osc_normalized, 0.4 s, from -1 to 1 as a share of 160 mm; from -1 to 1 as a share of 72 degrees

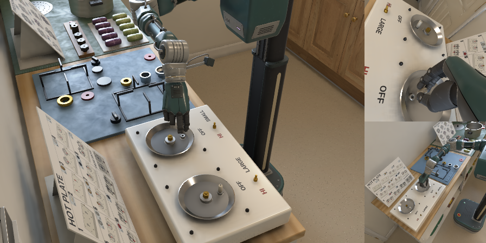R 458 313 988, -1 -1 -100, 39 92 -1, 5, tips 15 37 124, 24 55 126, 6 58 125, -10 41 61, -22 40 55. Base. Camera 837 1126 1767, -32 -69 -65, -90 44 -2

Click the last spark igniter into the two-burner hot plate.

[-0.013, -0.012, -0.105, 0.000, 0.000, 0.000, 1.00, 0.000, 0.016, -0.002, 0.000, 0.000, 0.000, 0.000, -0.006, -0.001, 0.000, 0.000, 0.000, 0.000, 0.000, 0.000, 0.000, 0.000, 0.000]
